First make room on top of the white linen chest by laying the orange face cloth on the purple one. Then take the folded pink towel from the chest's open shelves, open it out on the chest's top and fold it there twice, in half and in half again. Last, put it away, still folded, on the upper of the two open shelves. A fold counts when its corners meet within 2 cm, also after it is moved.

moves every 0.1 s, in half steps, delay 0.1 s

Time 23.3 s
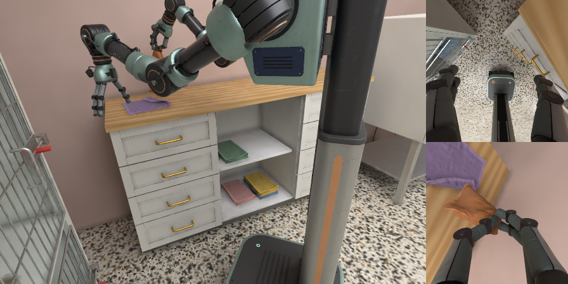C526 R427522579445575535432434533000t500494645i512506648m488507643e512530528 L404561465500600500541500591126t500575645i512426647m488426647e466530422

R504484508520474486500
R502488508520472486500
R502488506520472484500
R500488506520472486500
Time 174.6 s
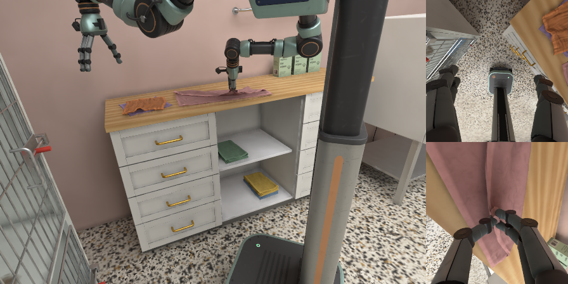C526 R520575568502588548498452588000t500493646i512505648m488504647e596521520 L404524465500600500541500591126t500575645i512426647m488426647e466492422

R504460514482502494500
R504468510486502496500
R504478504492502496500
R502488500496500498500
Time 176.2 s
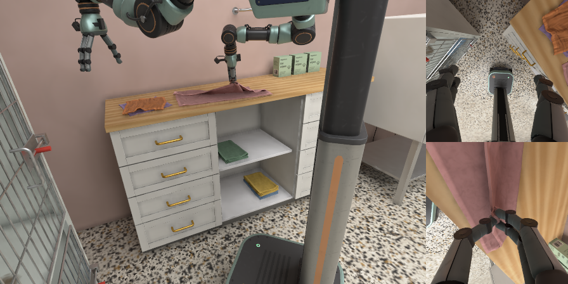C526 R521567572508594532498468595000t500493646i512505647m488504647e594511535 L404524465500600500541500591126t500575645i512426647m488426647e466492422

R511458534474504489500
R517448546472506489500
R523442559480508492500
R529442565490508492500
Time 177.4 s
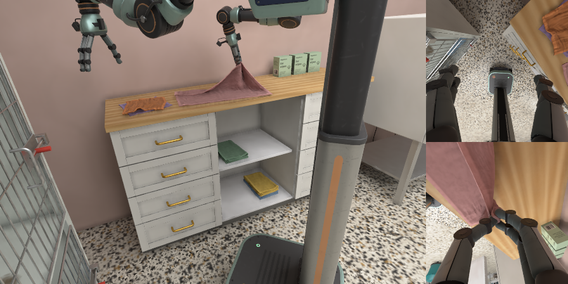C526 R530548596527595516505483598000t500494646i512505647m488504647e586496550 L404524465500600500541500591126t500575645i512426647m488426647e466492422

hold
hold
hold
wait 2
R504502506504498502500
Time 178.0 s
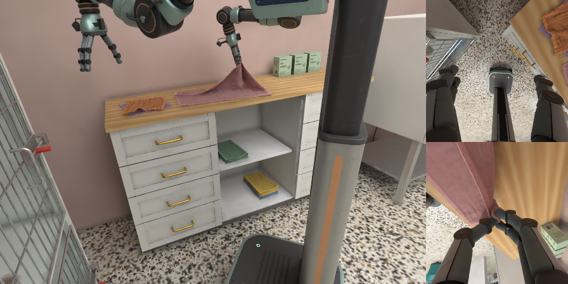C526 R530548596527595516505482598000t500494646i512505647m488504647e586496550 L404524465500600500541500591126t500575645i512426647m488426647e466492422

R504508518510496504500
R505518536518494508500
R509530552524492511500
R513540562530490513500
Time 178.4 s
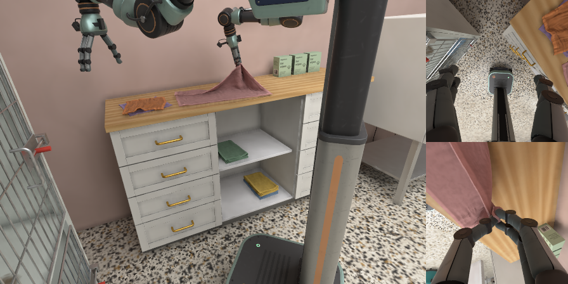C526 R531552602522594525502474596000t500494646i512505647m488504647e589495550 L404524465500600500541500591126t500575645i512426647m488426647e466492422

R513548566532490515500
R515550560530490515500
R515548550528490511500 L502498496
R515548546526490509500
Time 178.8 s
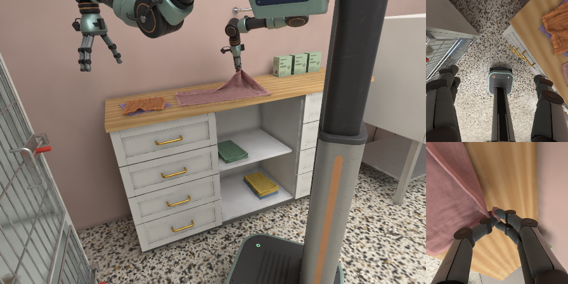C526 R533564618510587548498452588000t500494646i512505647m488503647e593497547 L404524465500600500541500591126t500575645i512426647m488426647e466492422

R515550542522490508500
R517554538522490508500
R515552534520492506500
R513542524516494504500
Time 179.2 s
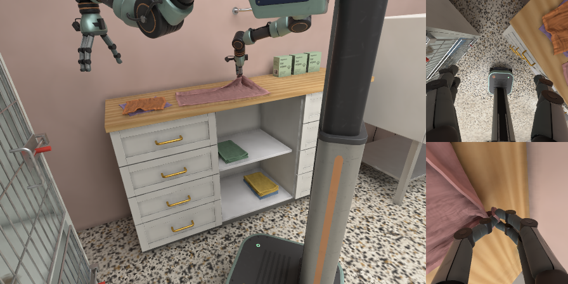C526 R536574627502580560496440580000t500494646i512505648m488503647e593504542 L404524465500600500541500591126t500575645i512426647m488426647e466492422

R510526514510496504500
R506512506506498502500
hold
hold
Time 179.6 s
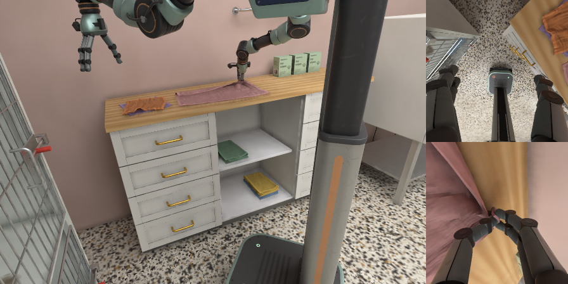C526 R537580631499576565495435576000t500494646i512505648m488503647e592507540 L404524465500600500541500591126t500575645i512426647m488426647e466492422

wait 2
Rt500530480i500475485
Rt500521487i500483490m500484490
Rt500504495i500498496m500500496
Rt500491499i500509499m500511499
Rt500489501i500511500m500512501
Rt500489501i500510500m500511501
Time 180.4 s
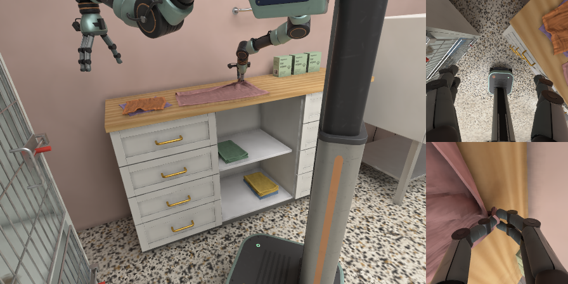C526 R537580631499576565495435576003t500489644i512509646m488509646e592506540 L404524465500600500541500591126t500575645i512426647m488426647e466492422

Rt500495501i500505500m500505501
Rt500499500i500501500m500501500
Rt500501500
R502496500
R502494502
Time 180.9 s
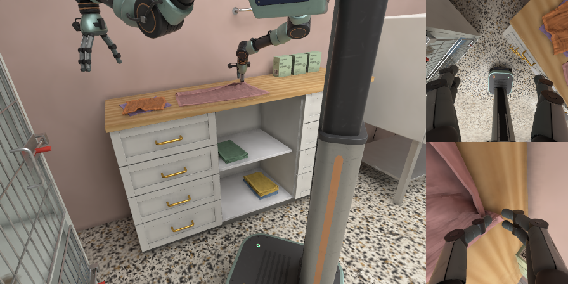C526 R537579631499576565495435576016t500483645i512516646m488516647e592506540 L404524465500600500541500591126t500575645i512426647m488426647e466492422

R502494504
R504494504
hold
hold
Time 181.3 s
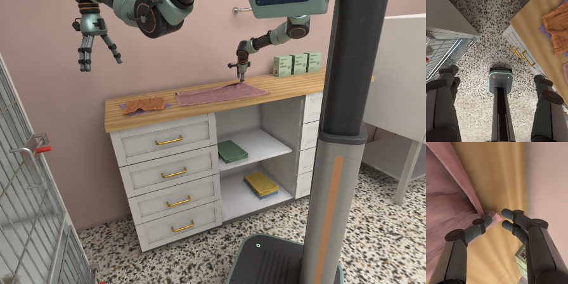C526 R538579632499576565495435576016t500483645i512516646m488516647e591506541 L404524465500600500541500591126t500575645i512426647m488426647e466492422

hold
R494486492500498500500t500493500i500507500m500507500
R486474486498498500500
R475458475494496500500
R461448465492494500500
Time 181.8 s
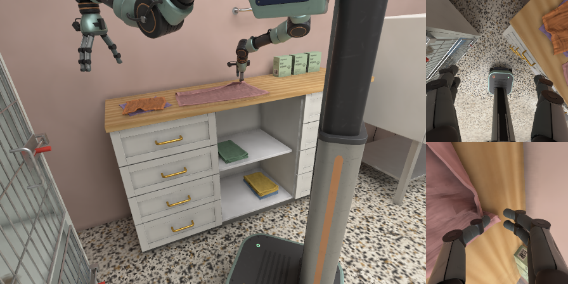C526 R535575629498577563494437577028t500477645i512522646m488522647e593504542 L404524465500600500541500591126t500575645i512426647m488426647e466492422

R441452451488490498500
R425466442484486496500
R419476438484486496500
R417480438484486496500
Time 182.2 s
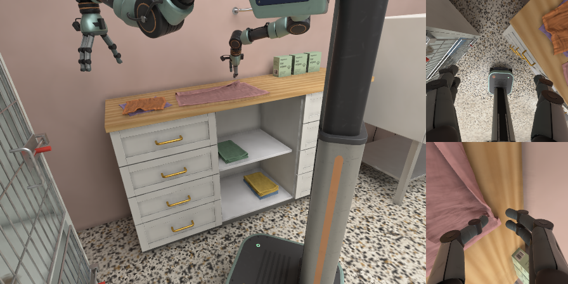C526 R522568620495583556487444582030t500476645i512523646m488523647e589505543 L404524465500600500541500591126t500575645i512426647m488426647e466492422

R417484440486486496500
R413484438486484496500
R417486440486484496500
R415488440486484496500
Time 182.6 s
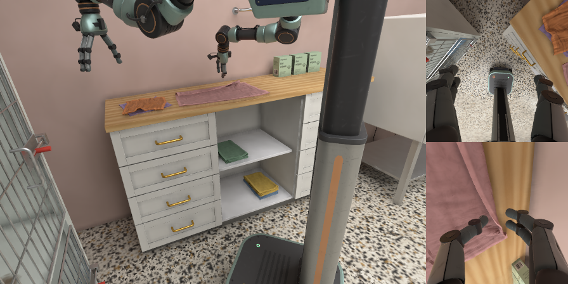C526 R503565607492588546475454585030t500476645i512523646m488523647e575514538 L404524465500600500541500591126t500575645i512426647m488426647e466492422

R415492442486482494500
R413492442486482494500
R413492442486482496500
R413494440486482496500
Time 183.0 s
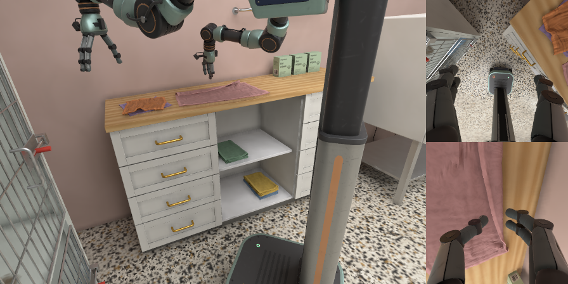C526 R482563593491594534461465585030t500476645i512523646m488523647e556519532 L404524465500600500541500591126t500575645i512426647m488426647e466492422

R421494444488484496500
R429494452490486496500
R449496465492490498500
R471498477494494498500
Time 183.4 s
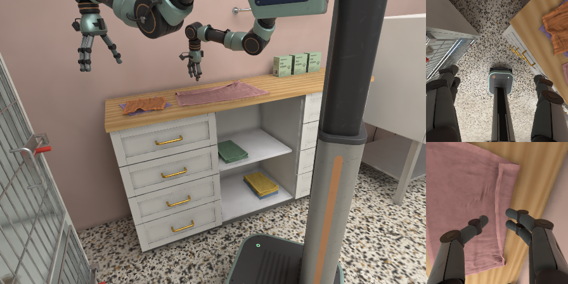C526 R468563583491596526452473583030t500476645i512523646m488523647e540518526 L404524465500600500541500591126t500575645i512426647m488426647e466493422

R488498490498496500500
hold
hold
hold
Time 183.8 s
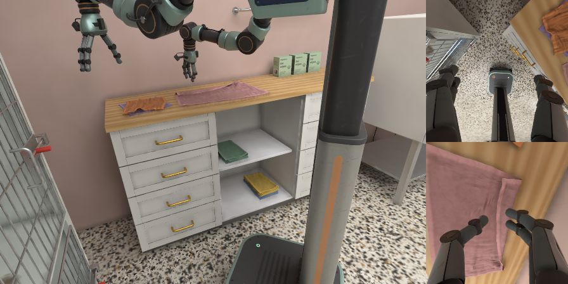C526 R465563582490597524450474582030t500476645i512523646m488523647e538518525 L404524465500600500541500591126t500575645i512426647m488426647e466493422

R500500496504502502500
R494504494508502506500
R488512494516504510500
R484518494524506515500
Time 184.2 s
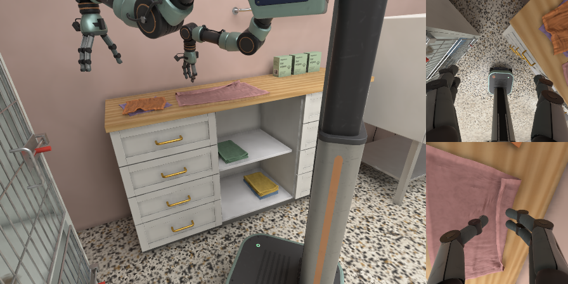C526 R464564582488595528451469582030t500476645i512523646m488523647e540520523 L404524465500600500541500591126t500575645i512426647m488426647e466493422

R480524494528506519500
R476530493528506521500
R476540497526506519500
R480548504520504514500
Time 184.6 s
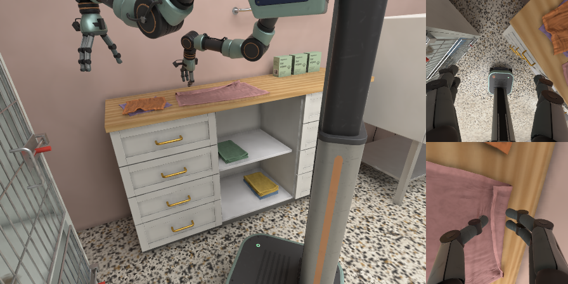C526 R459570581477586547461448576030t500476645i512523646m488523647e542526514 L404524465500600500541500591126t500575645i512426647m488426647e466493422

R486546506512502508500
R494540508
R494534512
R492524518
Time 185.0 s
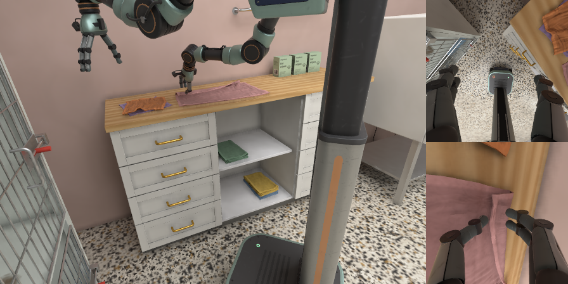C526 R456581584474581553465441573030t500476645i512523646m488523647e540526513 L404524465500600500541500591126t500575645i512426647m488426647e466492422

R490510522
R489502524
R492498522
R494498518
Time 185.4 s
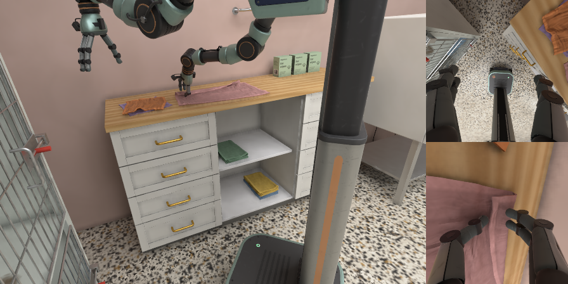C526 R453583589474581553465441573029t500476645i512523646m488523647e535522516 L404524465500600500541500591126t500575645i512426647m488426647e466493422

R496498510
hold
hold
Rt500499501
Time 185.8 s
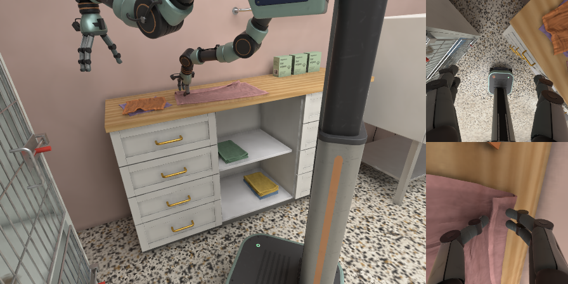C526 R452583591474581553465441573029t500477645i512523646m488523647e534521517 L404524465500600500541500591126t500575645i512426647m488426647e466493422

Rt500503501i500496500m500496500
R500496500t500504500i500495500m500495500
R500494502t500505500m500495500
R500492504t500506500i500495500m500495500
R500492504t500505500i500495500m500495500
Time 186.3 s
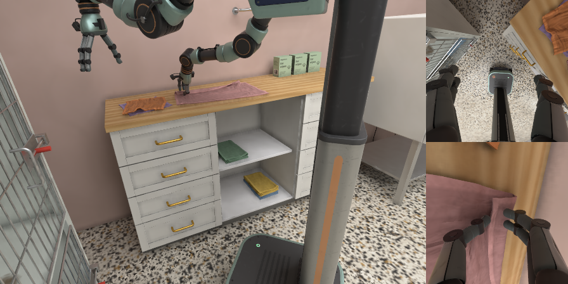C526 R452583591474581553465441573018t500482646i512518646m488517647e533520517 L404524465500600500541500591126t500575645i512426647m488426647e466493422

R498492502t500505500i500495500m500495500
R500492502t500505500i500495500m500495500
R500494502t500505500i500495500m500495500
R500494502t500505500i500495500m500495500
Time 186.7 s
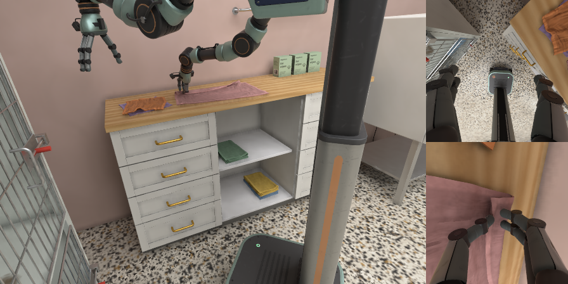C526 R451582593474581553465441573006t500488646i512512647m488512647e532520518 L404524465500600500541500591126t500575645i512426647m488426647e466493422

R500492502t500505500i500495500m500495500
R500492502t500505500i500495500m500494500
R500494502t500505500i500495500m500494500
R500494500t500505500i500495500m500494500
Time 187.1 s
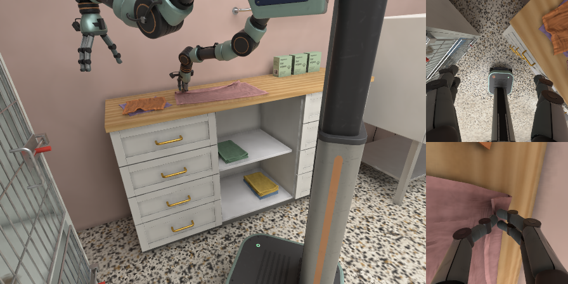C526 R451581594474581553465441573000t500494646i512506647m488505647e532519519 L404524465500600500541500591126t500575645i512426647m488426647e466493422

Rt500505500i500495500m500495500
Rt500504498i500497499m500496498
R500490504502500504500t500514493i500489495m500488494
R500482512504498508500t500524485i500481490m500480489
R497474524506496516500t500530480i500476486m500475486
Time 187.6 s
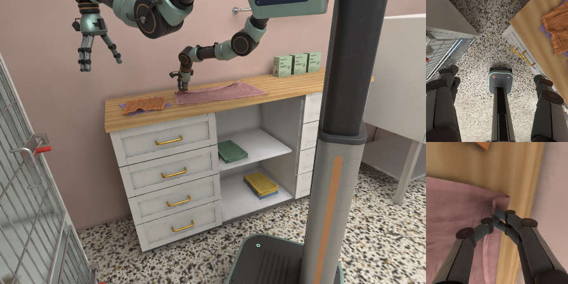C526 R451580595472580554466440572000t500497646i512503647m488503647e533519520 L404524465500600500541500591126t500575645i512426647m488426647e466493422

R495470534506494522500m500476486
R495478544509494526500
R493488550511492530500t500523483
R495502546511492528500t500492503i500505502m500506502
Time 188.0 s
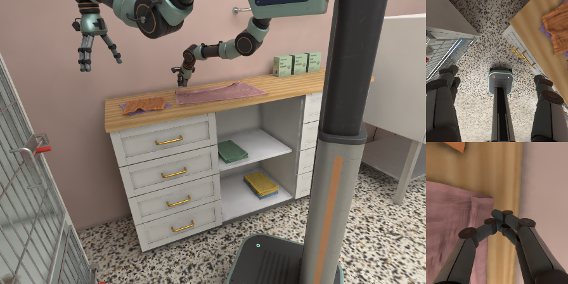C526 R448576605455569556475429566000t500503643i512499645m488498645e537518524 L404524465500600500541500591126t500575645i512426647m488426647e466493422

R497508538509494524500
R497510524508496518500t500493502
R500506514506498512500
Ri500503501m500504501
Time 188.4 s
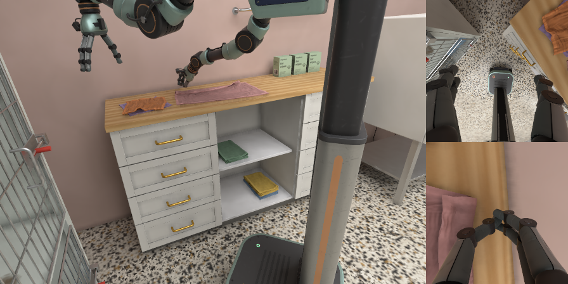C526 R447578611445560558483423562000t500500644i512502646m488500646e536516527 L404524465500600500541500591126t500575645i512426647m488426647e466493422

Rt500494502m500505501
R502496496i500504501
Rt500494502
Rt500494501
hold
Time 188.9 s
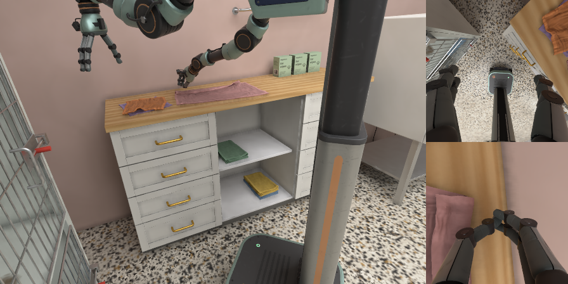C526 R447578612444558559484423561000t500499642i512501645m488500645e536516527 L404524465500600500541500591126t500575645i512426647m488426647e466493422

Rt500495501i500503501
hold
R504492492498500500500t500492502i500507502m500508502
R506490484496502496500t500483503i500516503m500517503
R513482472490502492500t500475503i500522503m500522503
